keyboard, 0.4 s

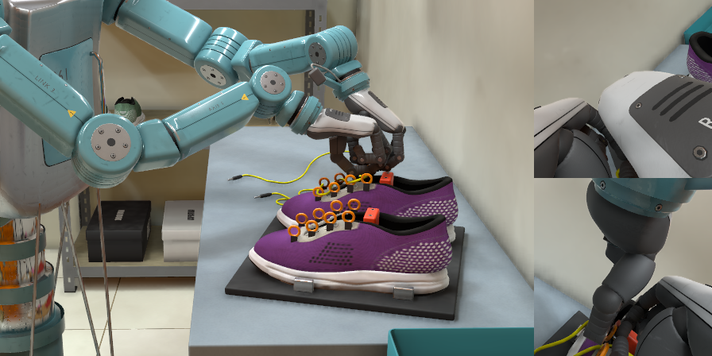R 176 444 1388, 40 92 2, 90 -39 -19, 0, tips 17 38 107, 20 51 108, 6 43 65. L 181 448 1414, -13 97 -21, -96 -7 27, 0, tips 18 -34 107, 20 -52 108, 7 -45 62. Base. Camera 555, 0 31 95, 100 -1 0

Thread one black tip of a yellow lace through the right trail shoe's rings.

R> middle 0 1 -1 L> z9 thumb 0 5 0 index -1 -9 0 middle 0 0 5
